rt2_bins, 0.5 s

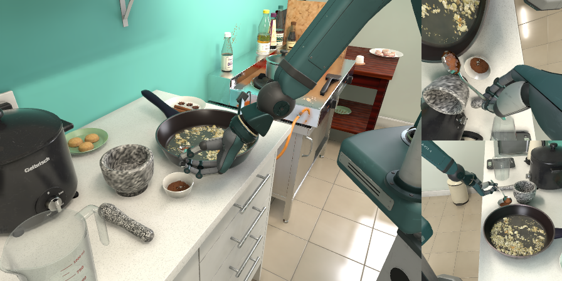R 147 576 129, 23 96 -14, -18 -10 -98, 0, tips 16 42 124, 25 55 125, 7 54 125. Camera -420 647 530, 83 -19 -53, -23 -97 0

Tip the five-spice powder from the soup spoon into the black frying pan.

0 175 119 138 141 162 77 255 128 128 128 128 128 128 128 128 128
